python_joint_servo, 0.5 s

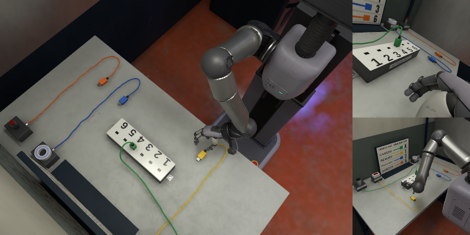R joints 121 4 39 126 78 79 22, 406 -79 91, 40 3 -91, 18 -98 5, 37, tips 12 15 104, 19 64 105, 5 64 105, -8 34 56. Torso joints 802. Base. Camera 812 52 1281, -33 -22 -92, -66 75 6
arm.servo_j([2.112, 0.076, 0.687, 2.198, 1.363, 1.375, 0.376])
arm.gripper.move(0.037)
arm.move_thumb(0.012, 0.015, 0.104)
arm.move_index(0.019, 0.064, 0.105)
arm.move_middle(0.005, 0.064, 0.105)
arm.move_ring(-0.008, 0.034, 0.056)
torso.move(0.802)
base.move(0.000, 0.000, 0.000)

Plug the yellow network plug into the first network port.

arm.servo_j([1.989, 0.013, 0.710, 2.098, 1.431, 1.392, 0.527])
